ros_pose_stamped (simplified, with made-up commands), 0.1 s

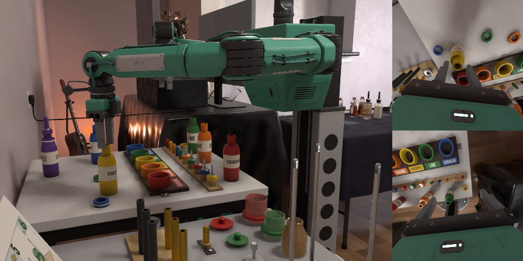R 465 -186 269, 0 0 -100, 0 -100 0, 110. L 741 202 150, -1 0 -100, -50 -87 0, 44. Base. Camera 824 1175 368, -33 -92 -20, -94 34 -1
right_pose: {position: {x: 0.4651, y: -0.1860, z: 0.2694}, orientation: {x: -1.000, y: 0.000, z: 0.001, w: 0.000}}
right_gripper: {position: 0.1100}
left_pose: {position: {x: 0.7407, y: 0.2019, z: 0.1502}, orientation: {x: 0.966, y: -0.258, z: -0.004, w: 0.001}}
left_gripper: {position: 0.0444}
base: {forward: 0.0000, left: 0.0000, turn_left: 0.000}

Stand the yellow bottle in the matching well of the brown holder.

right_pose: {position: {x: 0.4654, y: -0.1860, z: 0.2693}, orientation: {x: -1.000, y: 0.000, z: 0.001, w: 0.000}}
left_pose: {position: {x: 0.7410, y: 0.2020, z: 0.1301}, orientation: {x: 0.966, y: -0.258, z: -0.004, w: -0.001}}
base: {forward: 0.0001, left: 0.0000, turn_left: 0.000}
